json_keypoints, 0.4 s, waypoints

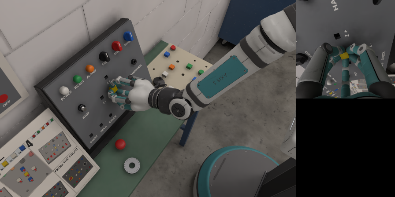R 679 332 187, 92 10 -37, -21 95 -25, 17, tips 0 -17 145, 15 -5 145, 10 13 146, -10 14 146, -18 -6 146. Base. Camera 341 665 831, 30 -47 -83, -82 -58 4
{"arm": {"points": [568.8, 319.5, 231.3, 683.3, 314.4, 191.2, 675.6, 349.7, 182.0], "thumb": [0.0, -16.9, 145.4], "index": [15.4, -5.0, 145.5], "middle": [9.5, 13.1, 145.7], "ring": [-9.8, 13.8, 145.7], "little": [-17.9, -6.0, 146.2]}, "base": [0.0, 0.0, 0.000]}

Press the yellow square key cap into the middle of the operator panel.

{"arm": {"points": [567.9, 319.9, 232.2, 682.2, 315.3, 191.7, 674.7, 349.4, 182.8], "thumb": [0.0, -17.9, 145.4], "index": [15.6, -5.0, 145.6], "middle": [9.7, 13.1, 145.8], "ring": [-9.9, 13.8, 145.8], "little": [-18.0, -6.1, 146.2]}, "base": [0.2, 0.2, 0.000]}
